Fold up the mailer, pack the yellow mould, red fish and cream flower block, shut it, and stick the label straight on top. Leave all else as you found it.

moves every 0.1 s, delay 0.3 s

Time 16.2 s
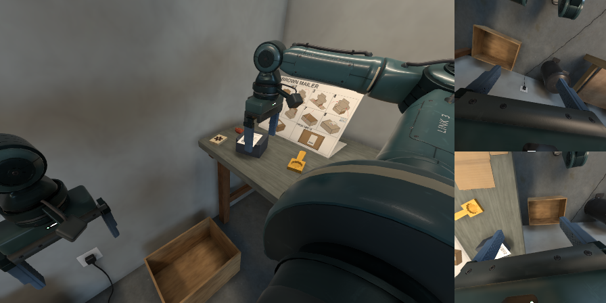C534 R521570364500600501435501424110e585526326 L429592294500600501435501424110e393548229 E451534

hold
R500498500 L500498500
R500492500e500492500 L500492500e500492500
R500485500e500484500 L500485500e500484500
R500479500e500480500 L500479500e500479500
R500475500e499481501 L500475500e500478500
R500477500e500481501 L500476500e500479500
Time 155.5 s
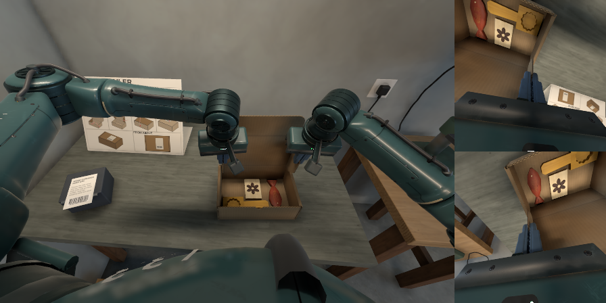C547 R549603336502594533401499510002e599576271 L494603336498594533401502488002e421544321 E515546

R501514488513496499500 L498512489515504502509
R500512491511496499500 L498507488513503501500e514507502
R500510493508497499500 L500500487509503501500
R500507496505499500500 L500491485505501501500
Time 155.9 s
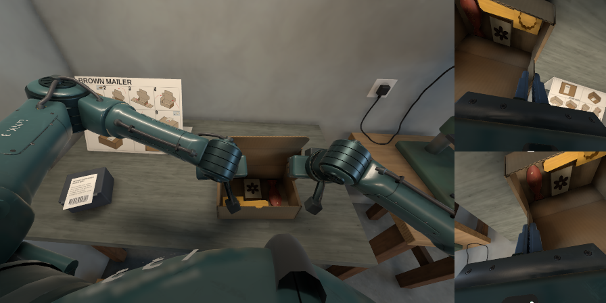C547 R549608331502582557400497507002e607583257 L493609330498582557400503493009e424549321 E515546

R500504497502500500500 L497486484502500500503
R500503498501500500500 L488489491500500500500
R500503499501500501500 L477496500498502501506
R500504499502500501500 L468500505493511506500
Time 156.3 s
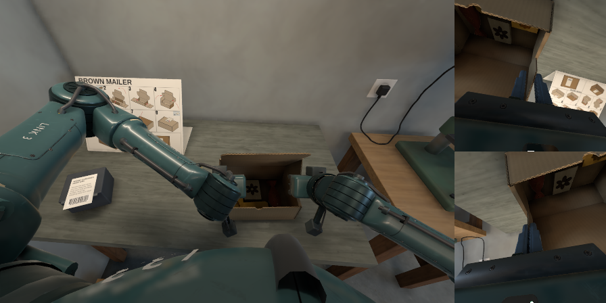C547 R549612328500572569400498502002e610585248 L493609324499573568400502497018e430551322 E515546

R500504499502500500500 L464502507487520510505e436472478
R501506498504499500500 L468505514484526511500e436471470
R501509497507499499500e502500492 L474508522482529512505e450476470
R502513496511499499500e503506481 L484511529482529513500e474482482
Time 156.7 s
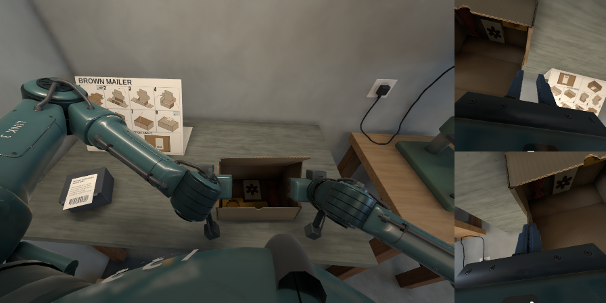C547 R549613327500570572400498502002e611586246 L484606323501576565400498504027e418547319 E515546

R502515495514499499500 L492512534482530513505e497487497
R502517495515499500500 L494513535483530513500e511490507
R500516496514500501500 L494512533483529512503
R500514497512500500500 L495509528486524510500
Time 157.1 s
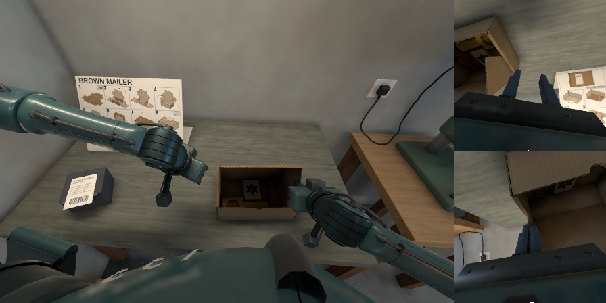C547 R550617326500560580400499501002e612588241 L473609332508591541412487546037e397537308 E515546

R500510498508500500500 L497507521490518508500
R500506498504500501500 L498504510495510505500
L499501503
L499500500500501500500
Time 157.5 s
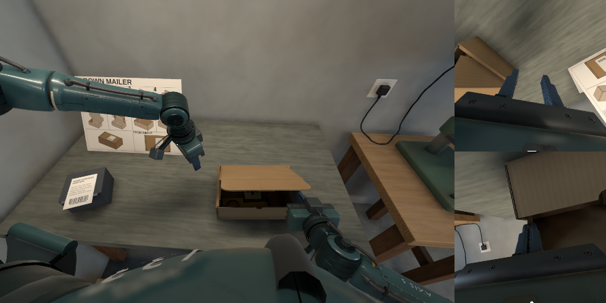C547 R550623324500541591400500500002e610594230 L470615346503599514442491581045e403534312 E515546

R500501500 L500500500
hold
R500501500499500500514 L501500501500501500500
L504502507499511500500
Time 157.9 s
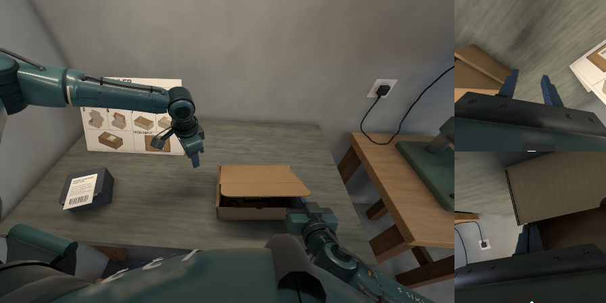C547 R550625324500537593400500500002e610595228 L469616349500600509450493586045e406534314 E515546

R500500499499500500514 L507503515499522500503
R500498495 L510504521499531500500
R500495490 L513505524498537500500e519504509
R500493484 L516505524498539499500e522507510
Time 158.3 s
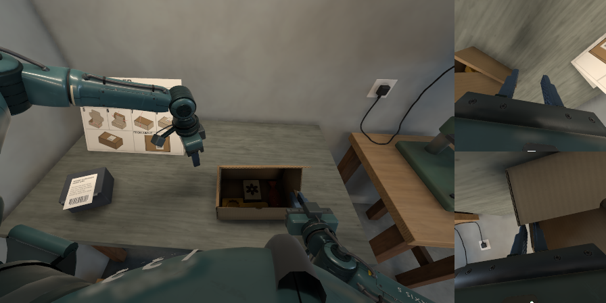C547 R550625324500538593400500500017e610595228 L470616351501600508460494592046e407535315 E515546

R502493483 L517505523498539499503e525508510
R509495490 L520506518498539500500
R518499498500499500509 L525506513498540500500
R524501502497495498500 L527506507498540500500
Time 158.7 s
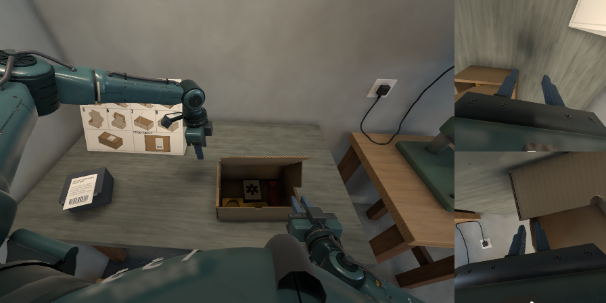C547 R550623318500538593400500500018e611594226 L476618361505600503515497599051e415538319 E515546

R527503503493490494517 L528506502499539499503
R525503504488483491500 L527505499499537499500e528506504
R523502504484478488513 L525505498498535500500e530506503
R519498507484478488500 L524504498499533500500e528507502
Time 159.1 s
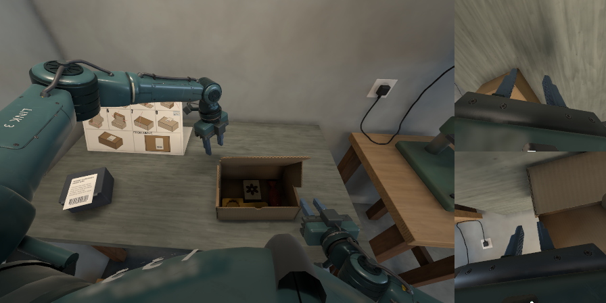C547 R558622317496541591400503494031e617587222 L487621366505600496569500573054e429543323 E515546

R513497511486480489500 L522504497499529499500e523506500
R510495513487481490512 L519503498499526499503e524504500
R508493513486481489500 L519504499499520500500e524506498
R505492514486481489500 L520504499500512500500
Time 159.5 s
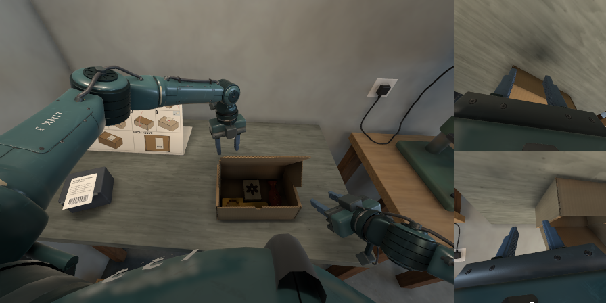C547 R567622320479562576409515463049e627567226 L498623366502600491596500528054e441546324 E515546

R502490513485480489511 L522504498500507500500
R501483510483477487500 L525504498500504500500
R500477506481474486513 L527505498500501500503
R498473499480472485500 L523505499
